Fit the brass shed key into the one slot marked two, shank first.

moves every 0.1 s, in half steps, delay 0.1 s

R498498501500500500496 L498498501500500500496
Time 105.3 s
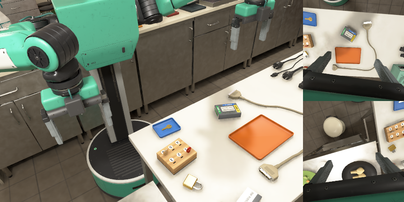C537 R453592344500600500591500542110e366550377 L574581423500600500591500541110e586540515

R505502512500506500500 L496500501502494501500
R515510527500514500491 L492504498506486502493
R529518544500524500500 L487508494509478505500
R538524555500532500494 L484512491513472506494
R544528563500536500500 L482514489514468508500
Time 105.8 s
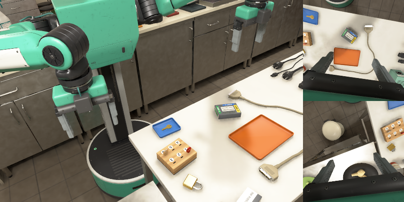C537 R458595351500600500595500530094e368550376 L572583422497600505586500551093e585540513

R546528565500538500494 L482516489514466508493
R544528565500538500500 L482514489513466506500
R543530567501536498494 L482514491513466506494e490494462
R544532565501536498500 L480512490514468508500
R542532562500536500494e544502500 L481512488514468508493
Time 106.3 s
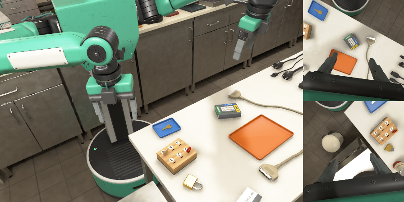C537 R470603367500600500600500497082e376552376 L568587419488598516566496575080e583539505

R542534562500538500500e546504501 L481514488515466506500
R542536562498538499494e548506501 L481514488513466506493
R542538562501538498500e549512502 L481514488513466506500
R542540562501536498494 L481512488514466508494
R539542559501536498500 L481514488514466508500
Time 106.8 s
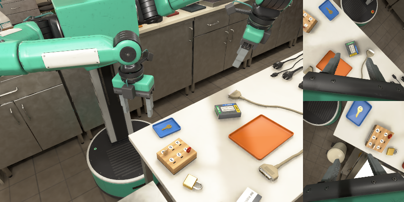C537 R482613383500600500593500464064e388552376 L564591416476594523541489590060e582539498

R538544557500538500494 L479514486515466506493
R538548557500538500500 L479512486513466506500
R536552554500536500493 L479512486512468508494
R533554551499536498500 L481512486512468508500e494506477
R530558546499538498494 L481512486515466506493
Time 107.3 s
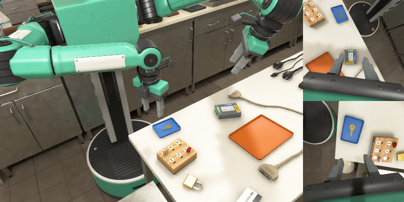C537 R493627399500600500574500433051e404558378 L559595411461589525511478597047e581542492

R526566541501538498500 L479512486515466506500
R522572533500536500497 L479514486514466508493
R514566523500532500500 L479512486512466508500
R507552512499526498500 L481512486513466506497
R499530504501516498500 L483510487513470506500
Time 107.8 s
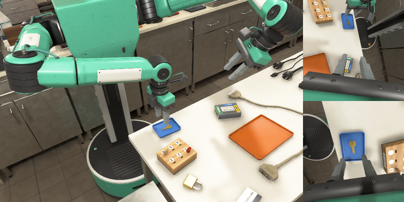C537 R499644406500600500550500413042e412567380 L555599407448583522483465592030e580545489

R497512503 L484506489509478505500
R498500501 L490502493505486504500
hold
hold
hold
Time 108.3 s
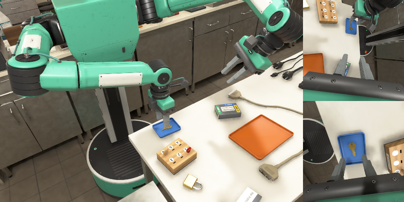C537 R499646407500600500548500412042e412568380 L553601405443580520474460588030e580546488

hold
hold
L495498503
R496496501 L493496502
hold
L495496503
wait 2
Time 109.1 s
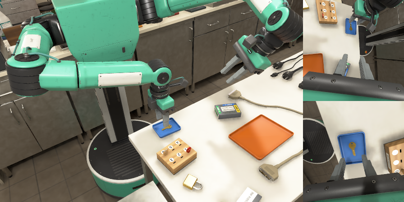C537 R499646406500600500548500412042e412568380 L553600406443580520474460588030e580546488

R499516502498500499474
R501532502498498499500e512516503
R499538502e512520503
R498532499e510518503 Le498508493
R498528501500500500500
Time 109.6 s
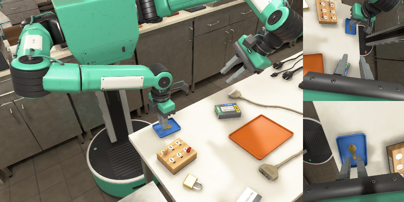C537 R499651407500600500549500413016e413570380 L553600406443580520474460588030e581545488

R498520499
hold
hold
hold
hold
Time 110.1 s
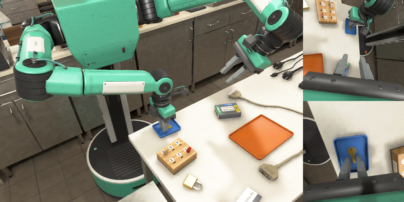C537 R499655407500600500549500413016e414572380 L553600406443580520474460588030e581546489

R498502501500500500491
hold
hold
hold
hold
R496502501500500500497
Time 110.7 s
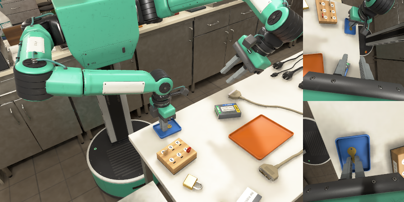C537 R499655407500600500549500413008e414572380 L553600406443580520474460588030e581547488

hold
hold
R498488499499502498500
R500472500496504493500
R502454499495510482500
R503446497495516474500
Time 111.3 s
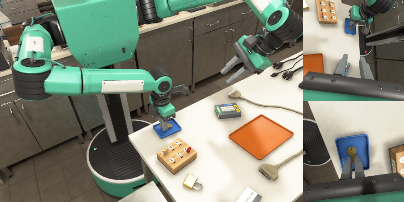C537 R499653406502600499548498412007e413571380 L553600406443580520474460588030e581547488

R504442493494520471500 L496498501504492501500
R509440490494520471500 L492498498508484502500
R510442486494520471500 L480504490509476505500e503516497
R511444482494520469500 L464508479510470507500e503526488
R512448474494520469500 L448514470513466506500e501532482
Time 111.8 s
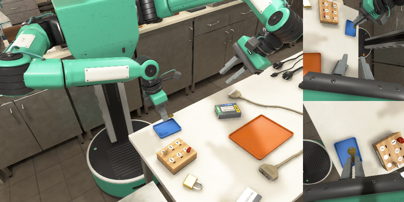C537 R502639404526596491530483406007e402564377 L551601405440578517466456583030e581548489

R514454465494520471500 L440518464515466506500e498536477
R517464455494520471500 L435520465514468508500e497532476
R518476451494518471500 L439524468512468508500e496524478
R517488457494518469500 L438526470512466508500e495514482
R513496468492520469500 L437528472513466506500
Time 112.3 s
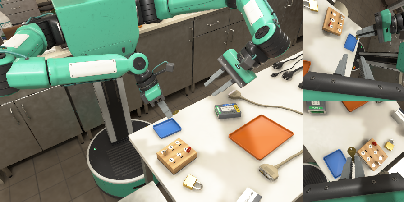C537 R507628393549584479505473404007e392565375 L535607395431572507446442561030e581555484

R507498483492520471500 L438532476513468506500
R502496492494518471500 L441534481512468508500
R501494498495516476500 L451530488510474507500
R500496500497512482500 L466524494507480504500
R500496500496506491500 L482512499
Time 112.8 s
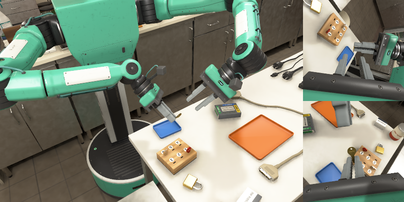C537 R509627389563569465482470406007e389575374 L521615390427568496436433539030e580558482

L494502500500496500500
hold
hold
L498498501
hold
L491502502500500500496
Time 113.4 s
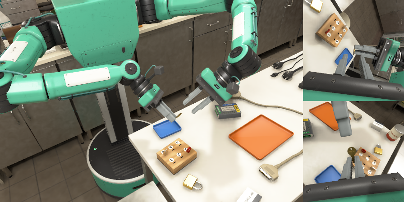C537 R509627389565567464480469407007e388575374 L520617390427568494435433536030e581558482

L484508499
L473518499500500500493
L466524496498502499500e490506478
L466526496498502499497
L471520498
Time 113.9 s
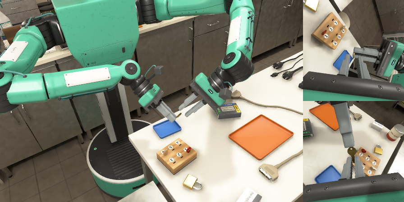C537 R509627389564567464480469407007e388575374 L515621389426567494436433537016e580559480

L481512501
hold
L496498501
L498498501500500500484
hold
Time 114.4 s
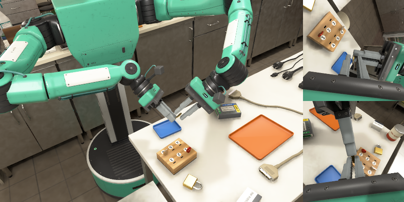C537 R509627389565567464480469407008e388575374 L512623388426567494436433537001e579560478

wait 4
L499498502
hold
hold
R498498501500500500519 L499498502
hold
hold
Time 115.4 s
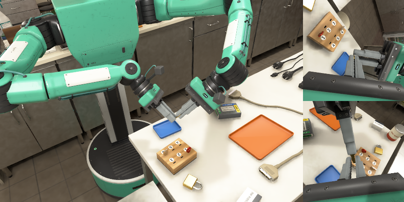C537 R509627389564567464480469407022e389575374 L512623388426567494436433537001e579560478

hold
R486490504e492488498 L499500498499502496500
R468474511 L503504490497508489500
R440460512 L502508480495514480500
R417454507 L499506468493518473500e464472446
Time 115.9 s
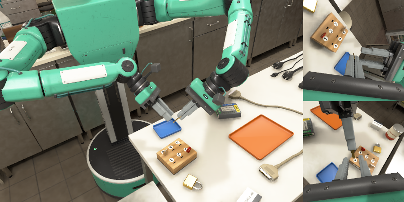C537 R505624390564567464480469407026e386573374 L513624387430571496434437540001e578560477

R399462496 L494508463492520469500
R394468486 L494506463493520467500
R393478480e381486516 L494510463495520467500
R395482474e374482524 L494506463493520467500
R405488475e390490528 L496510463493522467500
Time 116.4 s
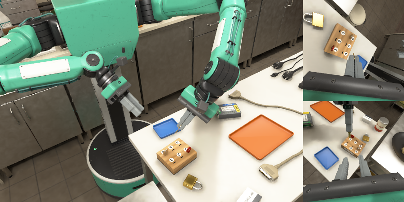C537 R479616387565567464480469407026e360567375 L512627377452587502428459556001e567553464

R425492478e413498527 L495510465493522467500
R454496487e449500519 L495514465493520467500
Re477502508 L497522468493520467500
L500526473493522467500
L502532480492522469500
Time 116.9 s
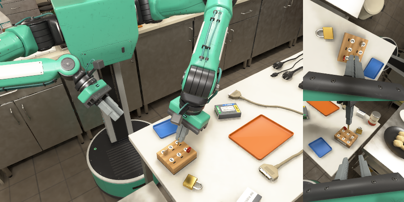C537 R465615383565567464480469407026e341566381 L511632367483599503433486573001e551547449

L504530487494518471500
R499496502 L504526495494514477500
L502516499496508486500
L501506502498504493500
L501500502
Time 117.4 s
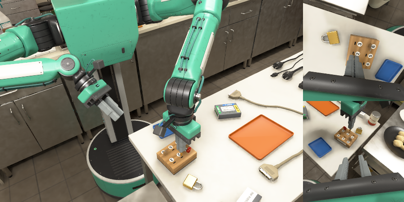C537 R465615383564567464480469407026e341566381 L512638365500600500440500580001e545547445

Le493500494
hold
hold
hold
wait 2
R503498505 L501498504
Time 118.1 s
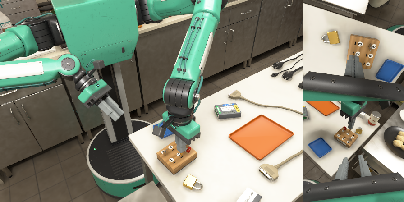C537 R465615383564567464480469407026e341566381 L512638365500600500440500580001e544546445

L503498505
hold
R501498502
L499498502
hold
L501502502
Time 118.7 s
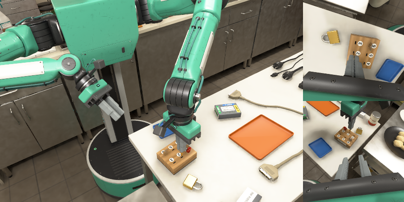C537 R466615383564567464480469407026e341566381 L512638365500600500440500580001e544546445

L501508504499500502500
L501510504
L501508502
L501508502
L499510502
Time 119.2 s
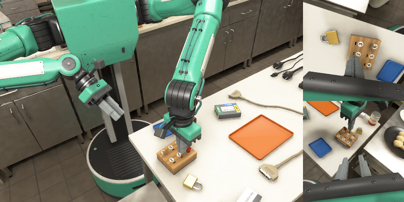C537 R466615383564567464480469407026e341566381 L512640365500600500440500580001e545547445

hold
hold
hold
hold
L501504502
L501512502
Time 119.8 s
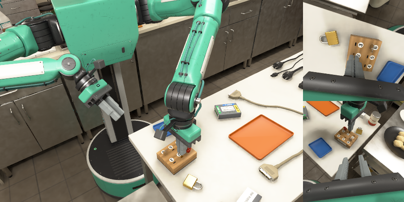C537 R466615383564567464480469407026e341566381 L512642365500600500440500580001e545548444

L501516502
L499516502
L499512502
L501510502
hold
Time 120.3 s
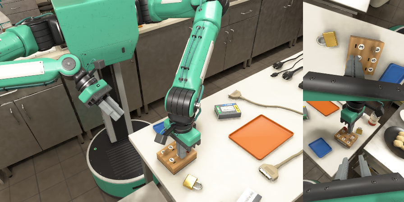C537 R466615383564567464480469407026e341566381 L512646365500600500440500580001e544550444

L501502504
hold
hold
L501502502500500500521
hold
hold
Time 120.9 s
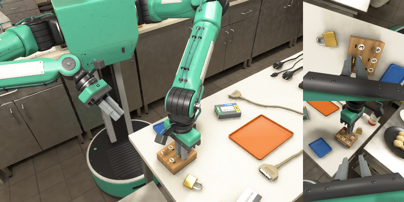C537 R466615383564567464480469407026e341566381 L512646365500600500440500580021e545551444

hold
L499486504
L499466504e497482503
L501444502500500500509e498470508
L501426502e497464510
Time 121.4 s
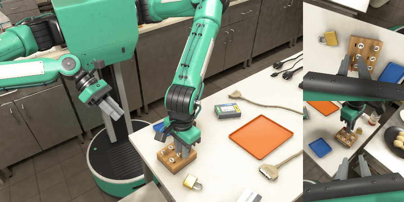C537 R466615383564567464480469407026e341566381 L512642365500600500440500580025e545549444

L499416502500500500513
L499412502
R501498502 L501422502500500500506
L501440502
L501460502
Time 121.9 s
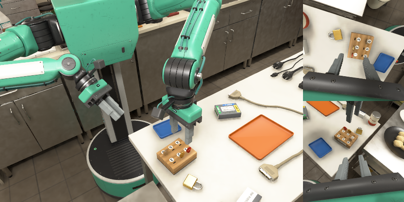C537 R466615383565567464480469407026e341566380 L512622365500600499440500580050e545539448

hold
hold
hold
hold
hold
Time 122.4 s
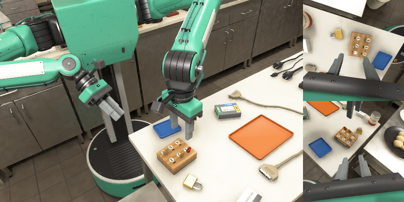C537 R466615383564567464480469407026e341566380 L512619365500600500440500580050e545537449

hold
hold
hold
hold
hold
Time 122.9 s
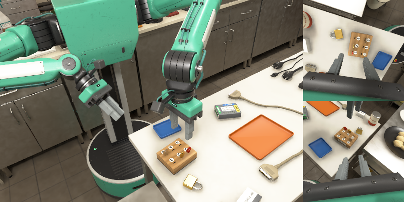C537 R466615383564567464480469407026e341566380 L512619365500600500440500580050e545537449

done
